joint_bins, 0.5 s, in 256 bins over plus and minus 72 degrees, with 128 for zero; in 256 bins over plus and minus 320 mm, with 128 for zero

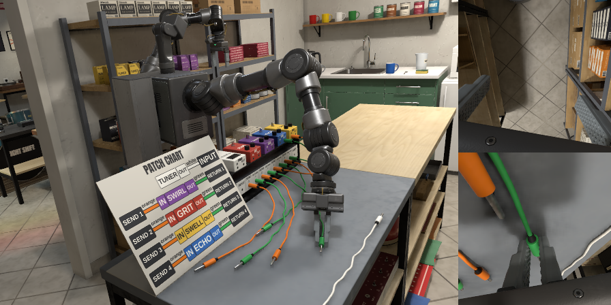R joints -47 120 -67 92 -4 8 -112, 15 -830 21, -43 -31 -85, 59 -81 0, 13. L joints 148 18 -137 79 -84 56 130, 528 285 405, 0 0 -100, 0 100 0, 110. Torso joints 711. Base. Camera -679 -1401 576, 55 77 -31, 79 -60 -9

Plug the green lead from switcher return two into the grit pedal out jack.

146 145 115 134 126 159 151 0 128 128 128 128 128 128 128 255 128 128 128 128
